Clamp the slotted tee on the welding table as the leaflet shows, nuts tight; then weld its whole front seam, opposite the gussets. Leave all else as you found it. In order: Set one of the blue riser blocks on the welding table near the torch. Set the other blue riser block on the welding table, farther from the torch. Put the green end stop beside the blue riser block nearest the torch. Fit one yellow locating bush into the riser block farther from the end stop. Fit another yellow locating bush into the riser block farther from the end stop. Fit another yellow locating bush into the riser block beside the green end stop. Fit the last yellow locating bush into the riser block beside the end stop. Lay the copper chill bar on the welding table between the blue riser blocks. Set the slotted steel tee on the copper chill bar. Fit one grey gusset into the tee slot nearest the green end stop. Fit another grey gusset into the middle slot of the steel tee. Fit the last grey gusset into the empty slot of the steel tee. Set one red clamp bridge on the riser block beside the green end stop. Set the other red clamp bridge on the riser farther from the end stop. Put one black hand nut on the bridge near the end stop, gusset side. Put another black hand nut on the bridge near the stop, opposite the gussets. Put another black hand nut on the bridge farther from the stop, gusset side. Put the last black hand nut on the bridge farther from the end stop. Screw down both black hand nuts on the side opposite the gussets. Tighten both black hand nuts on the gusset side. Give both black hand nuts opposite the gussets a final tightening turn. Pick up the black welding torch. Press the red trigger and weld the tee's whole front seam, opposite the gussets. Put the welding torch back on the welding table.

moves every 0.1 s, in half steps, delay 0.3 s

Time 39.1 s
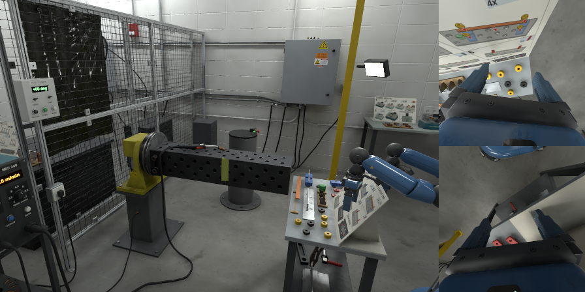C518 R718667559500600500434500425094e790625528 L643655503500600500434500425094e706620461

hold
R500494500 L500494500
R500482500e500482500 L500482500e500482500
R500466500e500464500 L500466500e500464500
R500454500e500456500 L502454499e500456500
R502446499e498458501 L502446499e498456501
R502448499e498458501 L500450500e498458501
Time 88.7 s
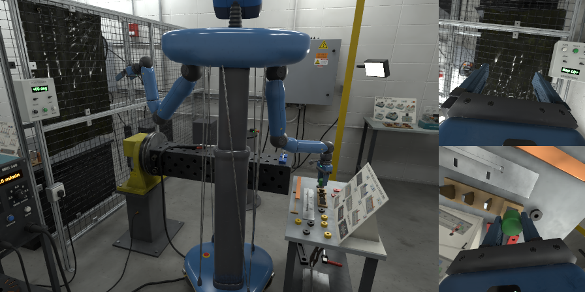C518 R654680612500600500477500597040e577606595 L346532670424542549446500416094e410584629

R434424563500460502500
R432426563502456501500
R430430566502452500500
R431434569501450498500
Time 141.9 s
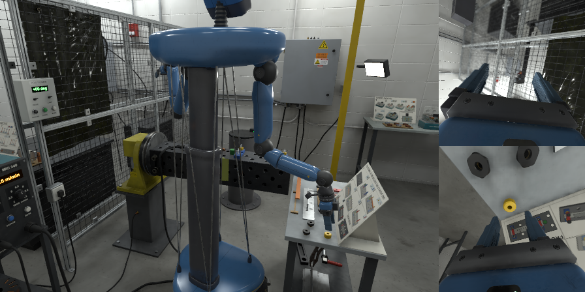C518 R626684506521597487554500584054e552607560 L395533739458542580411500454094e430584672

R496534499500502500500
R494546497
R497546497
R501538499
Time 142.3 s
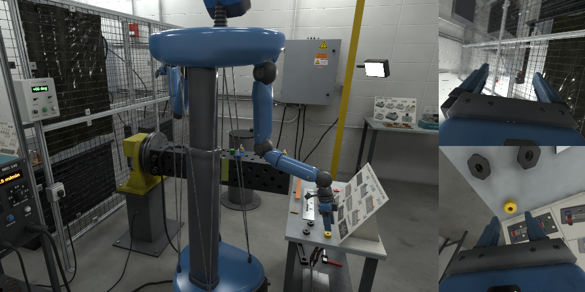C518 R626686506520597487554500584054e552607560 L394533739458542580411500454094e430584672

R500530500
R499520501
hold
hold
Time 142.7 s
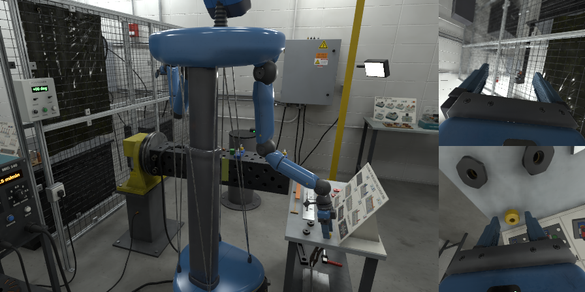C518 R625696505520597487555500584054e555606558 L395533739458542580411500454094e430584672

R500498500500500500460
R500500500500500500460
R501500499500500500460
hold
R500500500500500500462
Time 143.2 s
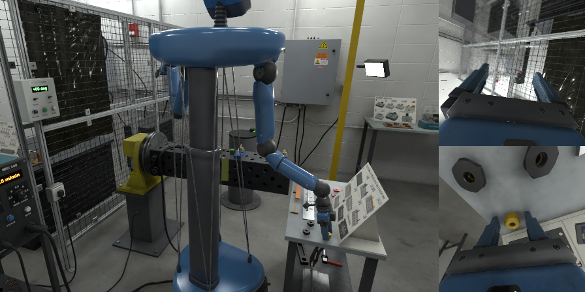C518 R625698505520597487555500584054e556606557 L395533739458542580411500454094e430584672

hold
hold
hold
R501468501
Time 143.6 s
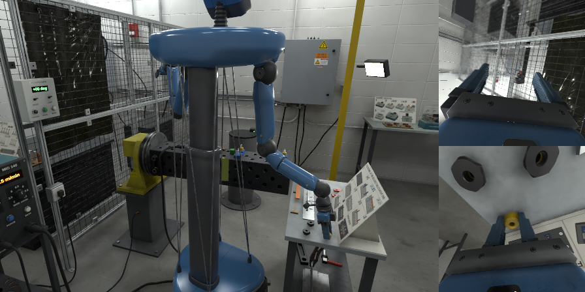C518 R625698505521597486555500584031e556606557 L395533739458542580411500454094e430584672

R504432507500498500500
R514412528500490500500
R522408554500482500500
R530414577500476500500
R533422591501470501500
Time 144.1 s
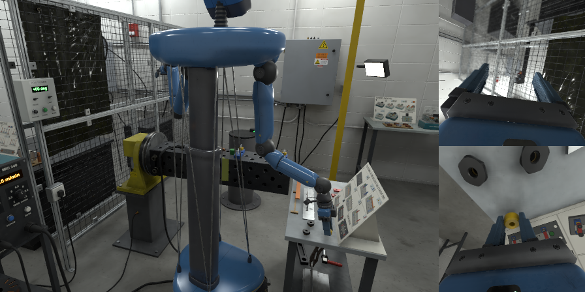C518 R626690506521597487554500584031e553607559 L395533739458542580411500454094e430584672

R532432602501466501500
R529440608501466499500
R524446614501464499500
R518450616503462500500
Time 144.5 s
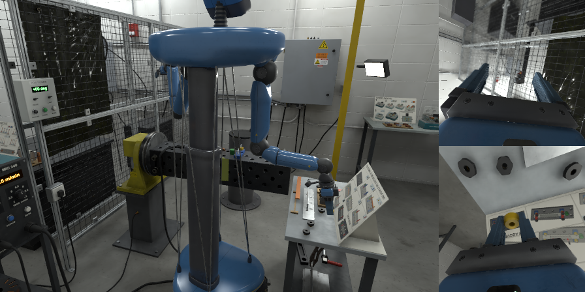C518 R631672521522597490539501592031e547607563 L394533739458542580411500454094e430584672

R511454618503462500500
R505458620500462500500
R497460620500460500500
R490462621503460500500
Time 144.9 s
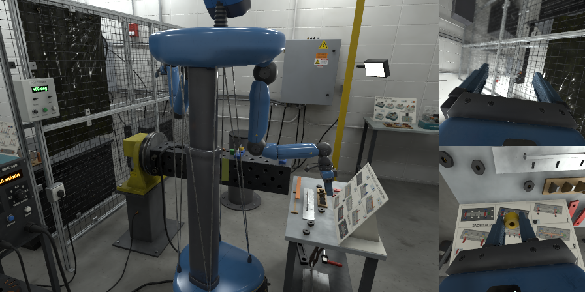C518 R636661542524597495517501599031e544607563 L395533739458542580411500454094e430584672

R481466621503460500500
R476468621501460501500
R466470620501458501500
R459472618503458500500
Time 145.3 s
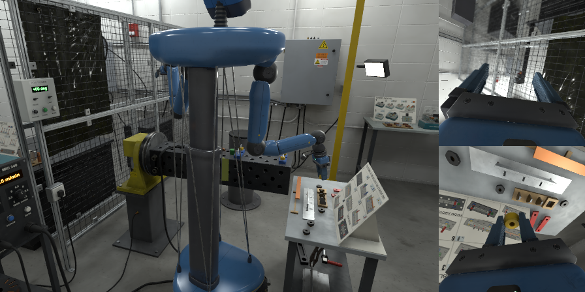C518 R636651571524597503484501599031e543606561 L395533739458542580411500454094e430584672

R450474615503460500500
R442476612501460501500
R435478608501458501500
R429480605501458501500
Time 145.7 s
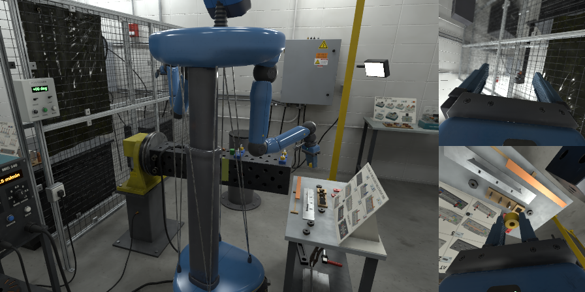C518 R629645597522597510455501589031e545607560 L395533739458542580411500454094e430584672

R422480601501460501500
R414482595501460501500
R410484588501458501500
R403486583501458501500
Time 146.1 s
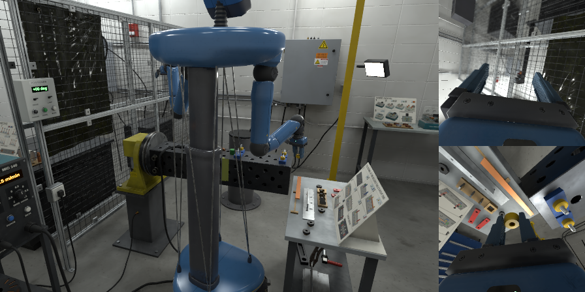C518 R617640618519597515434501575031e548607560 L395533739458542580411500454094e430584672

R397488578501460501500
R394488572501462501500
R390490565501462501500
R386492558501462501500
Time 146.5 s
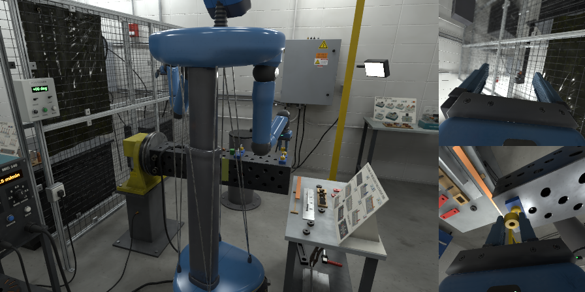C518 R598637638513597520414501551031e550607563 L395533739458542580411500454094e430584672

R383494552500462503500
R382496548500462503500
R381498543501462501500
R381502538501464501500
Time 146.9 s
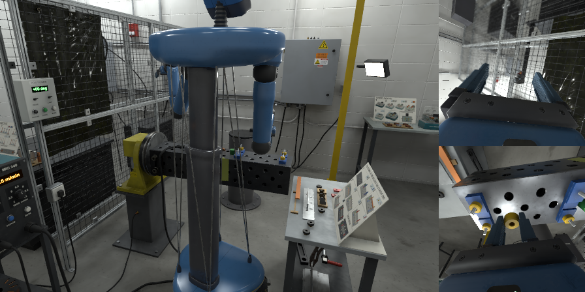C518 R572635654507597523402501522031e551606568 L395533739458542580411500454094e430584672

R383506535500468503500
R395514532500472503500
R427528526501482501500
R462536518501490501500
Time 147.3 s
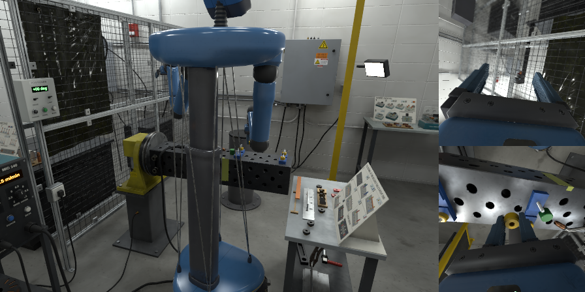C518 R549634663501597524400501497031e549606575 L395533739458542580411500454094e430584672

R486524508
R497508503
hold
hold
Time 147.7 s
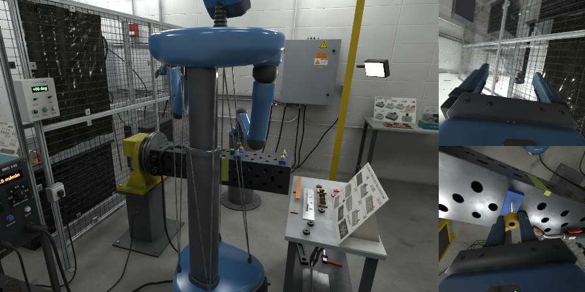C518 R530640669496597523402501480031e546605580 L394533739458542580411500454094e430584672

hold
R497500497
R496504496
R497506497
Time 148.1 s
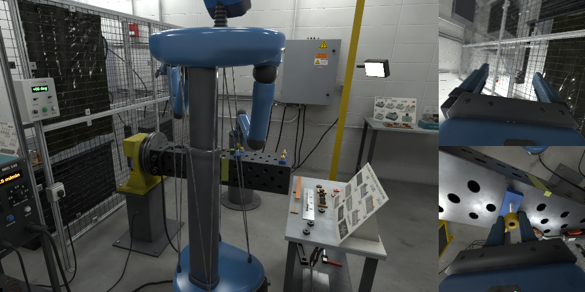C518 R530641669495597523402500480031e546605580 L395533739458542580411500454094e430584672

R500508497
R501510499
R500510500
R500510500
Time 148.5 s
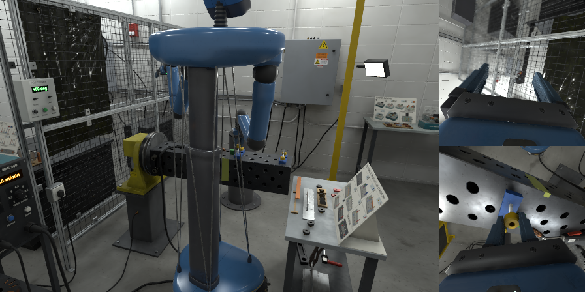C518 R529643669495597523402500480031e546605579 L395533739458542580411500454094e430584672

R500512500
R500510500
R500508500
R500510497
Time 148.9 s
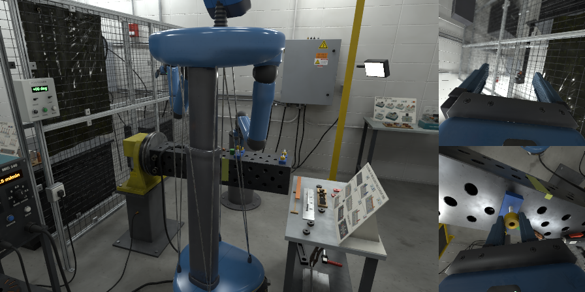C518 R529645669495597523402500480031e546605578 L394533739458542580411500454094e430584672

R499510499
R500510500
R501510499
R501510499
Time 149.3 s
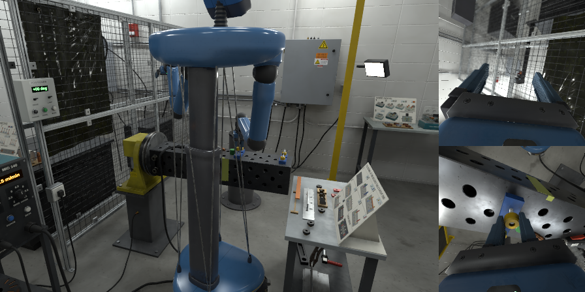C518 R529648669495597524402500480031e546605578 L395533739458542580411500454094e430584672

R500510500
R500510500
R500510500
R499510499
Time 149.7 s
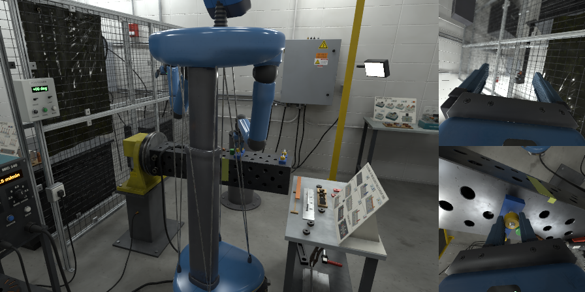C518 R529650669495597524402500480031e546605577 L394533739458542580411500454094e430584672

R499510499
R500510500
R501510499
R501508499
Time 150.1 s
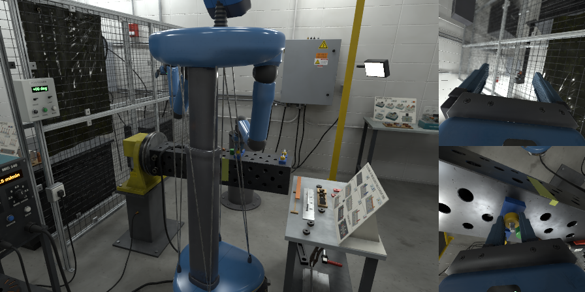C518 R529653669495597523402500480031e546605577 L395533739458542580411500454094e430584672

R500504500
hold
hold
hold
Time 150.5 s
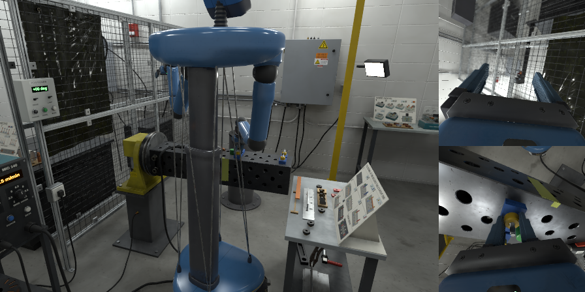C518 R529655669495597524402500480031e547605577 L395533739458542580411500454094e430584672

R500504500500500500512
hold
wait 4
R500484500500500500497
R500454500
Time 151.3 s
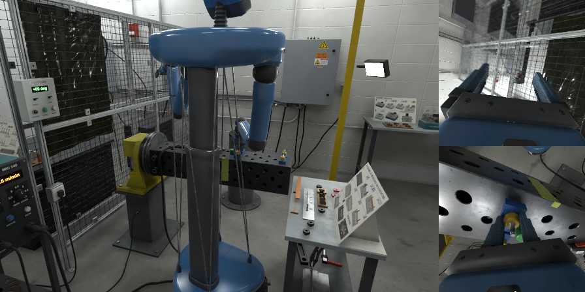C518 R529655669495597524402500480035e547605577 L394533739458542580411500454094e430584672

R514426506500502500500
R537412512499504499500
R565414515496508496500
R589428511493512496500
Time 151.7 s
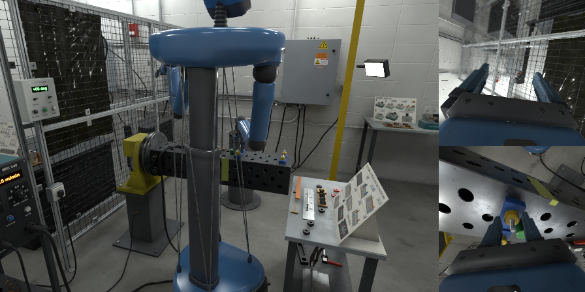C518 R529650669495597524402500480041e546605577 L395533739458542580411500454094e430584672

R605444504493514496500
R613456499493516496500
R617466498496516496500
R620472500499516496500
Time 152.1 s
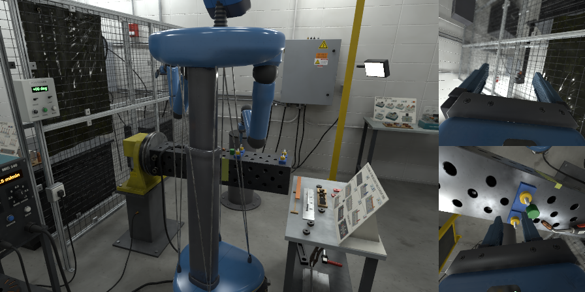C518 R542633671498598521401501485040e548604584 L394533739458542580411500454094e430584672

R620482498500516494500
R620490492500516494500
R621500481496516496500
R618508469494516497500
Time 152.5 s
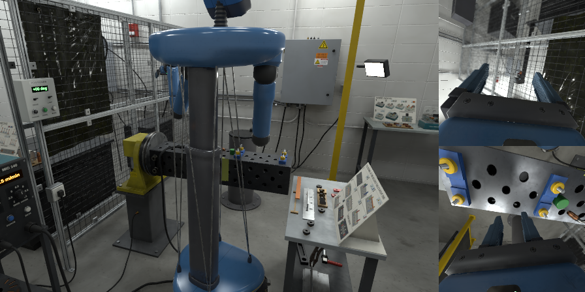C518 R567625671503598519400503497040e554602590 L395533739458542580411500454094e430584672

R611520456492516500500
R604528446487516501500
R596538438486516503500
R585548429484516507500
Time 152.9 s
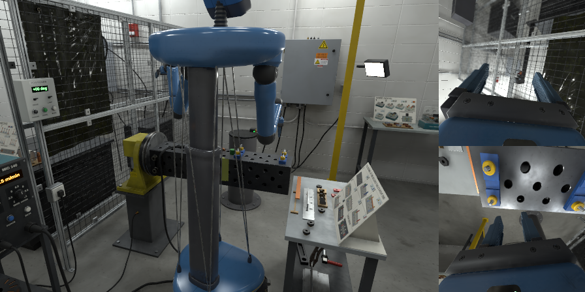C518 R593624668507598516401506508040e562601591 L395533739458542580411500454094e430584672

R573560426484514507500
R566572433487512507500
R558584439491510506500
R548594446494510503500
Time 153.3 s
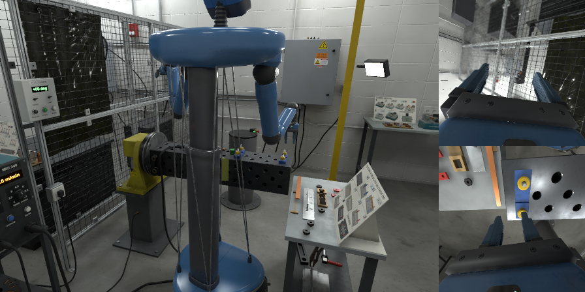C518 R614633654504600505402503520040e568600589 L395533739458542580411500454094e430584672

R532602450496508501500
R518606455497506500500
R502606459
R489602463500502500500
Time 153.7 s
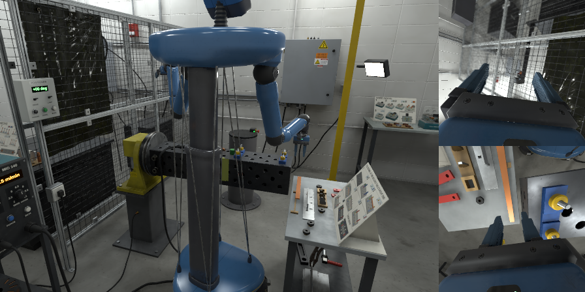C518 R627651641499600497404500528040e572601585 L395533739458542580411500454094e430584672

R483590471500502500500
R482570479
R486544486
R492518494
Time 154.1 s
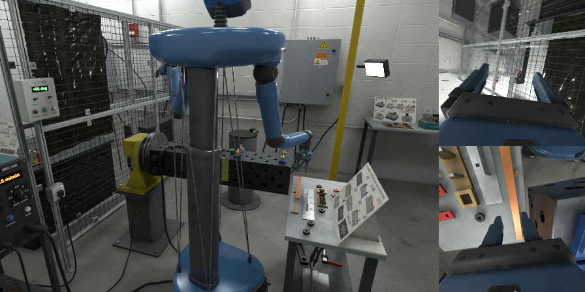C518 R628674631498600496405500531040e571602581 L395533739458542580411500454094e430584672

hold
hold
hold
R501520499
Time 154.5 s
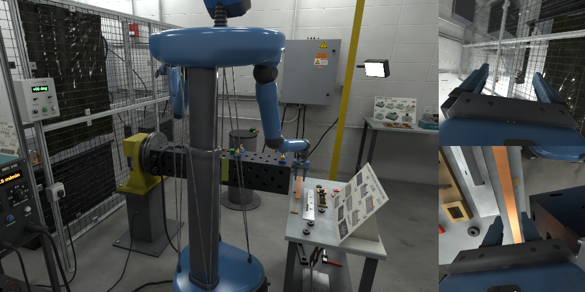C518 R626684628498600496405500531040e569603580 L395533739458542580411500454094e430584672

R501540499
R501546501
R501540501
R500532500
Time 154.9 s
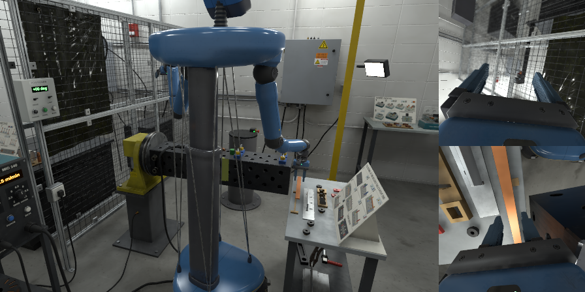C518 R625686628499600496405500531040e570603580 L394533739458542580411500454094e430584672

R500522500
R499512499
hold
hold
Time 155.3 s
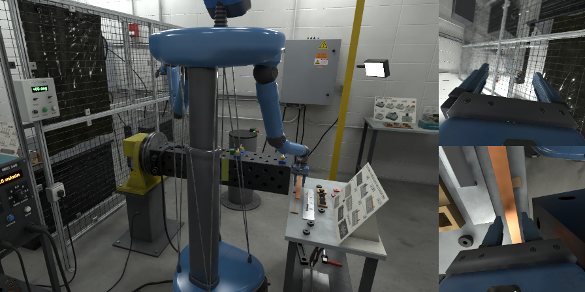C518 R626695628498600496405500531040e573601583 L395533739458542580411500454094e430584672

R500498500500500500460
hold
hold
hold
hold
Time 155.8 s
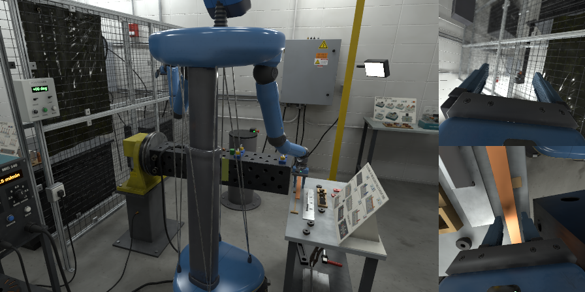C518 R626697628499600496405500531040e574601584 L395533739458542580411500454094e430584672

hold
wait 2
R501468501
R504432504
R517404517
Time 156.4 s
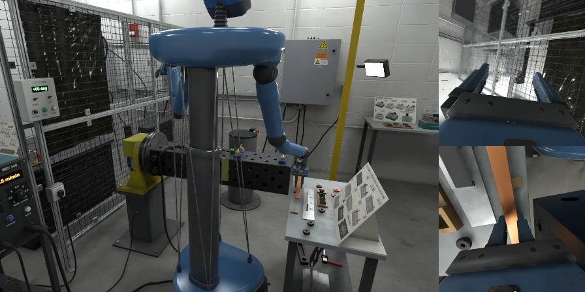C518 R626697628499600496405500531025e574601584 L395533739458542580411500454094e430584672

R525388529501496499500
R522378537501492499500
R512376538500488500500
R498378538500482500500
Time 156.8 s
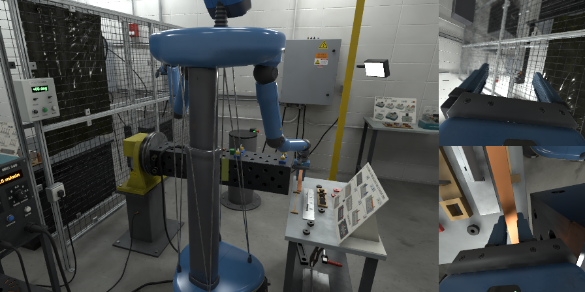C518 R628682630499600496405500531025e571602581 L395533739458542580411500454094e430584672

R484382541501474499500
R463388545503466500500
R447394552503458500500
R438412566507448496500
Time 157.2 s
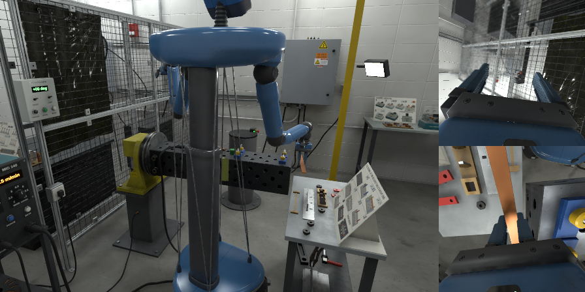C518 R629659637499600496402500522025e572601584 L395533739458542580411500454094e430584672

R432428580513440490500
R420450578511434492500
R404470571509432494500
R393490556503430497500
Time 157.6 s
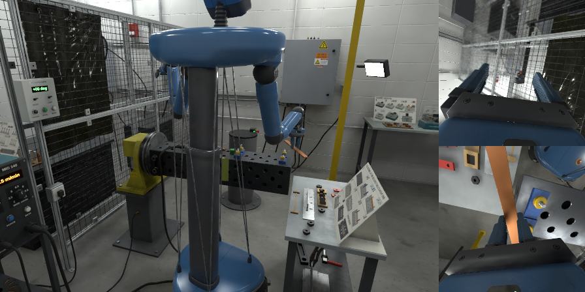C518 R617636651503600500401503484025e570600589 L395533739458542580411500454094e430584672

R385508539497430500500
R384526521491432503500
R388540508489436505500
R402556506491444506500
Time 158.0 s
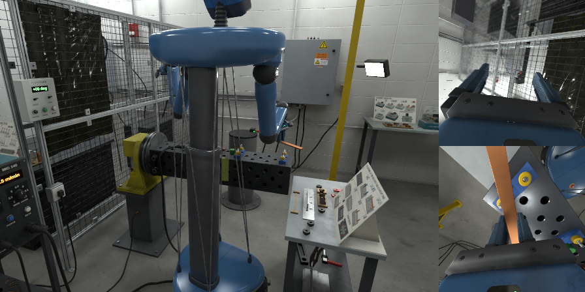C518 R596632665505600506424508436025e564600593 L395533739458542580411500454094e430584672

R422566506497456503500
R452564502499472501500
R480552500
R496528499500498500500
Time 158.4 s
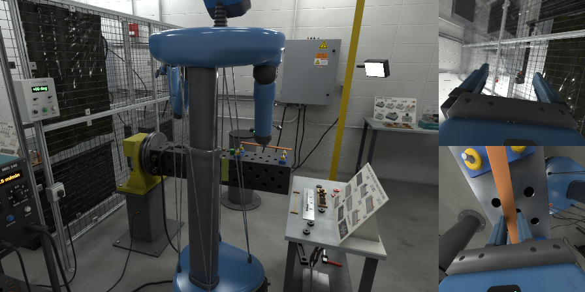C518 R573643668501600500461500408025e556601592 L394533739458542580411500454094e430584672

R500506497
R501496499
hold
R500496500
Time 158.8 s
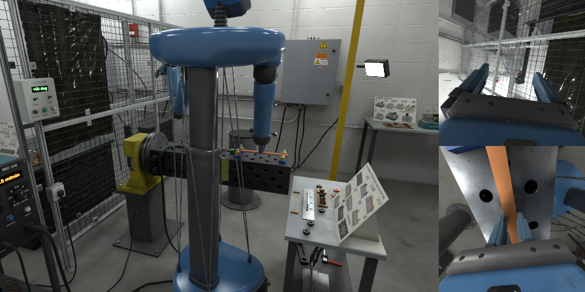C518 R569653668500600500469500405025e554602590 L395533739458542580411500454094e430584672

hold
R499500499501500501500
R499504499
R499506499
R500506500
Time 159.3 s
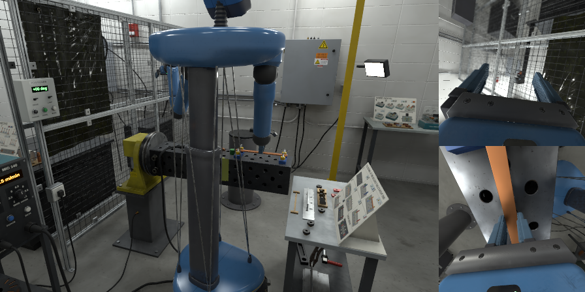C518 R569653668500600500469500405025e554602590 L395533739458542580411500454094e430584672

R500506500
R500506500
R499506499
R499508499
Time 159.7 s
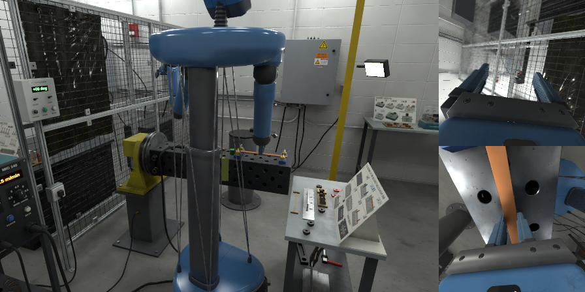C518 R569655668500600500469500405025e554602589 L395533739458542580411500454094e430584672

R500508500
hold
hold
R500496500
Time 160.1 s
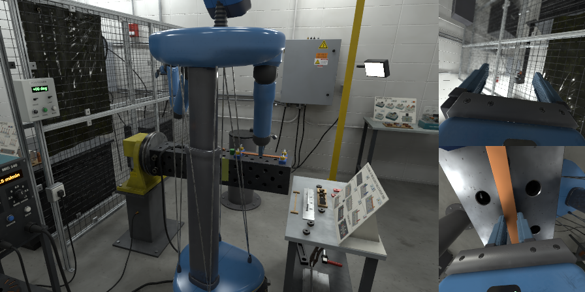C518 R568657668500600500469500405025e554602589 L395533739458542580411500454094e430584672

hold
hold
hold
hold
